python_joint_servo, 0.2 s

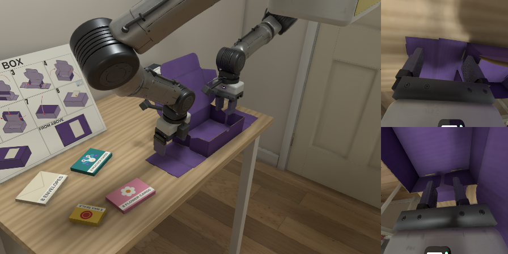R joints 39 27 -97 107 36 -78 1, 277 -62 869, 0 0 -100, 100 -2 0, 36. L joints 46 44 -110 108 22 -54 93, 312 194 840, 21 -10 -97, -4 -100 9, 84. Torso joints 708. Base. Camera -238 873 1408, 50 -71 -51, -80 -60 5
right.servo_j([0.680, 0.470, -1.700, 1.876, 0.628, -1.369, 0.017])
right.gripper.move(0.036)
left.servo_j([0.803, 0.771, -1.926, 1.889, 0.382, -0.934, 1.615])
left.gripper.move(0.084)
torso.move(0.708)
base.move(0.000, 0.000, 0.000)

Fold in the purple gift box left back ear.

right.servo_j([0.677, 0.468, -1.701, 1.860, 0.637, -1.358, 0.008])
right.gripper.move(0.037)
left.servo_j([0.781, 0.714, -1.911, 1.863, 0.379, -0.965, 1.628])
